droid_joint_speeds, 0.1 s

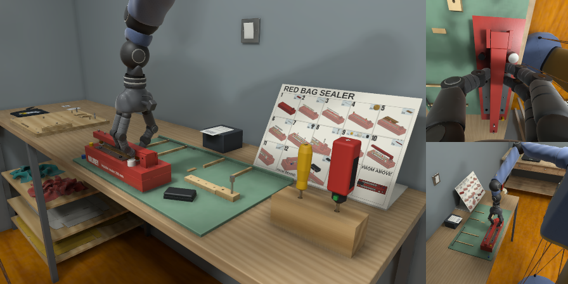R joints 87 27 -119 115 -59 -12 -16, 576 -55 110, -4 8 -100, -98 -18 2, 21, tips 0 -22 176, 15 22 177, -15 22 178. Torso joints 899. Camera 261 -917 406, 54 79 -30, 82 -57 0

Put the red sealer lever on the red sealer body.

[-0.01, -0.01, 0.00, -0.02, 0.01, 0.00, -0.01, 0.96, 0.000, 0.000, 0.000, 0.000, 0.000, 0.000, 0.000, 0.000, 0.000, 0.000]
